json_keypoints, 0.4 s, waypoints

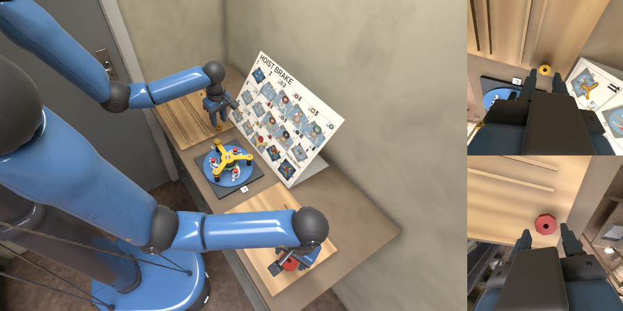R 434 -434 66, 0 0 -100, 39 -92 0, 60. L 516 127 61, 0 0 -100, 99 14 0, 34. Base. Camera 210 -524 790, 30 52 -80, 86 -51 -1
{"right": {"points": [434.4, -434.8, 185.5, 418.7, -397.3, 65.7, 449.7, -471.6, 65.4]}, "left": {"points": [516.5, 126.6, 181.0, 543.4, 130.3, 61.0, 489.6, 122.9, 61.0]}, "base": [0.0, 0.0, 0.000]}

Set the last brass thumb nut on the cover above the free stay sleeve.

{"right": {"points": [434.4, -435.1, 185.3, 418.8, -397.6, 65.5, 449.8, -471.8, 65.2]}, "left": {"points": [517.1, 126.3, 174.4, 542.3, 140.6, 54.4, 491.6, 112.1, 54.5]}, "base": [-0.2, 0.0, 0.000]}
